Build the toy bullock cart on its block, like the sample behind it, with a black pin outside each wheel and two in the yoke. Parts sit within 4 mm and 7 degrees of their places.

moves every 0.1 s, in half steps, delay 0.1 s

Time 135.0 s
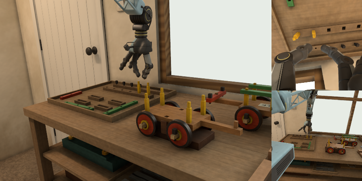C516 R502566557494600504435493576022t500476675i530624657m500521678r470625657e447442467

R492536580503484498500
R494534556
R498532529
R501524511
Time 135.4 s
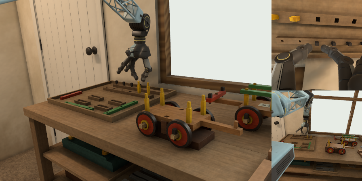C516 R500573572494600505427492568022t500476675i530624657m500521678r470625657e446457479

hold
hold
R499498498500500500500
R500500500
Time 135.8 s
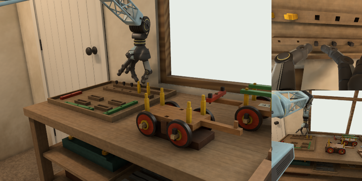C516 R500575572495600505427492568022t500476675i530624657m500521678r470625657e445460481

hold
hold
R498514501
R499528503
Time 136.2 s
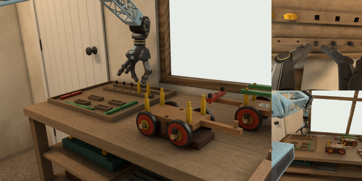C516 R500575573494600505427492568022t500476675i530624657m500521678r470625657e445460481

R500532504
R501526502
R500514500
hold
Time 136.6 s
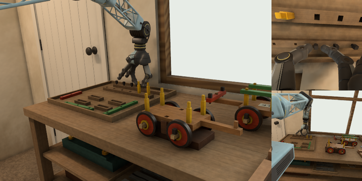C516 R500581573494600505427492568022t500476675i530624657m500521678r470625657e446464482

hold
Rt500501500
Rt500504500m500496500
hold
Rt500504500m500496500
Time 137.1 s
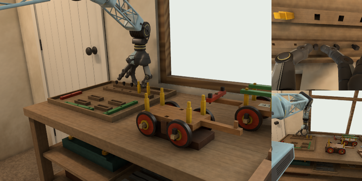C516 R500582573494600505427492568018t500478675i530624657m500519678r470625657e446465482

Rt500504500m500496500
Rt500504500m500496500
Rt500504500m500496500
Rt500499500m500499500
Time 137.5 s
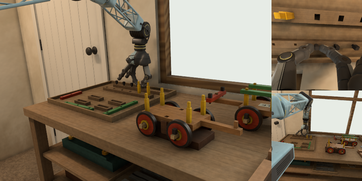C516 R500582573494600505427492568010t500482676i530624657m500515678r470625657e446465482

Rt500505498i500498502m500491496r500497502
Rt500512495i500493506m500480491r500494505
Rt500518492m500473487r500492506
Ri500492506m500475488r500492506
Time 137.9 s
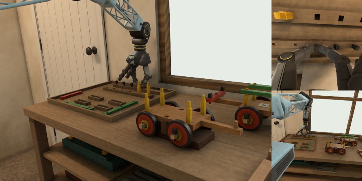C516 R500582573494600505427492568006t500483675i530621661m500513677r470621660e446465482

Rt500518492i500492506r500492506
Ri500492506r500492505
Ri500492505r500492505
R500496500i500492505r500492505e505502493
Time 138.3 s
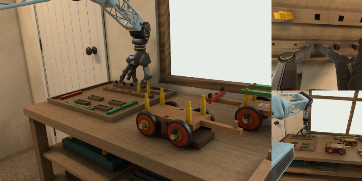C516 R500582573494600505427492568006t500484675i530611668m500513677r470611667e446465482

R500482500i500492505m500475487r500494504
R500466500i500492505r500494504
R498450501i500493504r500494504
R499442498i500496502r500493504
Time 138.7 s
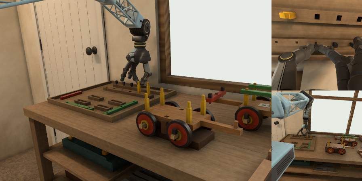C516 R500577573495600505427492568006t500484675i530602674m500513677r470603672e446463481

R505436484r500493504
R510436465
R519440435i500498500
R526450408
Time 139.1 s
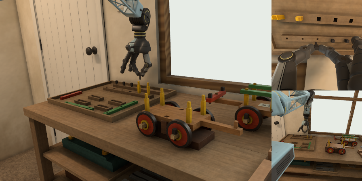C516 R502564568495600505427492568006t500484675i530599675m500513677r470596676e446453477

R531464387i500497501r500499500
R531474380501502502500
R532484377
R532490377
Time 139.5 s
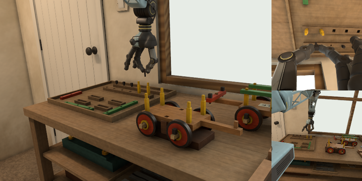C516 R508557545495600506428492568006t500484675i530595676m500513677r470594676e449439460

R534496376
R534500376498502501500e512476415
R534504376
R532506377
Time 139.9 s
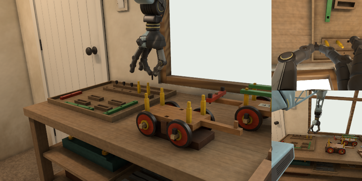C516 R515557519495600506428492569006t500484675i530595676m500513677r470594676e451431442

R533508379500502500500
R533512379
R532516377
R532518381
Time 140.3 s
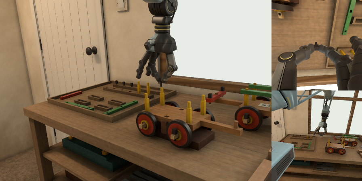C516 R522559494495600506429492570006t500484675i530595676m500513677r470594676e453428426

R528520390500502500500
R526520403
R521522422
R517524440
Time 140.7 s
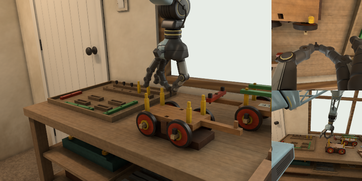C516 R528563472495600507429492570006t500484675i530595676m500513677r470594676e454429412

R509526463
R505526484
R501518497
R500506500
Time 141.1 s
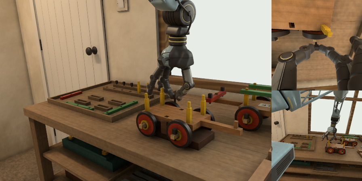C516 R529568465495600507429492570006t500484675i530595676m500513677r470594676e455432407

hold
hold
hold
R498502497
R496504493
